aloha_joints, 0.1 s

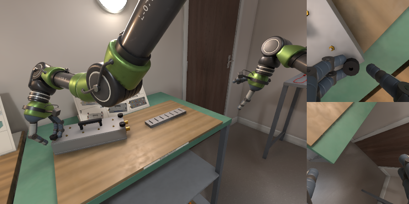R joints 5 -25 139 16 -108 25, 396 -219 145, 67 -7 -74, 63 -48 62, 126, tips 0 -75 146, 12 74 147, -12 74 147. L joints 35 35 60 -40 -102 -83, 516 611 88, 0 0 -100, -74 67 -1, 30, tips 0 22 146, 12 -27 148, -12 -23 147. Torso joints 743. Base. Camera -71 411 404, 86 -34 -38, -39 -92 -6
[0.616, 0.613, 1.053, -0.689, -1.783, -1.456, 0.24, 0.000, 0.022, 0.146, 0.012, -0.027, 0.148, -0.012, -0.023, 0.147, 0.091, -0.428, 2.421, 0.281, -1.886, 0.435, 1.00, 0.000, -0.075, 0.146, 0.012, 0.074, 0.147, -0.012, 0.074, 0.147, 0.743, 0.000, 0.000, 0.000]

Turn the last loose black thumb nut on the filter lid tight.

[0.572, 0.602, 1.067, -0.689, -1.817, -1.428, 0.21, 0.000, 0.022, 0.146, 0.012, -0.021, 0.147, -0.012, -0.021, 0.146, 0.090, -0.427, 2.420, 0.281, -1.886, 0.436, 1.00, 0.000, -0.075, 0.146, 0.012, 0.074, 0.147, -0.012, 0.074, 0.147, 0.743, 0.000, 0.000, 0.001]
